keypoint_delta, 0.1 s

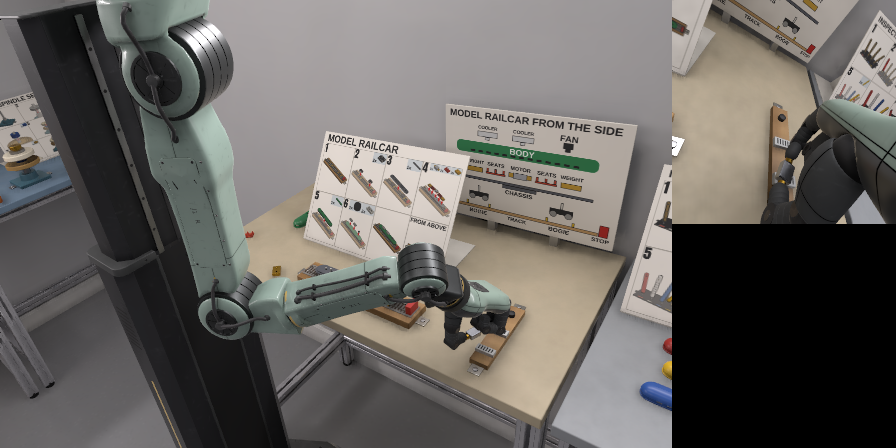R 182 677 688, 2 100 3, 87 -3 49, 20, tips 23 29 129, 23 83 130, 8 53 76, -13 51 68. Base. Camera 723, -6 51 86, 99 12 0

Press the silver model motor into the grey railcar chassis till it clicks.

R527500476513500507491501486t500505498i501494498m500500500r500500500 B500500500
